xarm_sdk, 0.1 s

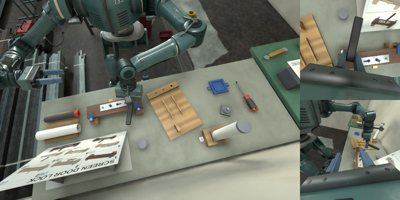R 432 -202 267, -20 93 -29, 87 31 38, 56. L 535 83 135, 33 -4 -94, -15 -99 -1, 21. Base. Camera 765 180 740, -39 -1 -92, 5 100 -3
right.set_servo_cartesian([432.4, -202.1, 267.1, 127.4, -61.2, 158.2])
right.set_gripper_position(432)
left.set_servo_cartesian([534.7, 82.6, 135.3, -179.5, -19.2, -8.9])
left.set_gripper_position(164)
base.move(0.0, 0.0, 0.0)

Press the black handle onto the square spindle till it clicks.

right.set_servo_cartesian([432.4, -202.1, 267.0, 127.4, -61.2, 158.3])
left.set_servo_cartesian([522.5, 28.2, 139.3, -179.8, -20.3, 0.2])
left.set_gripper_position(0)
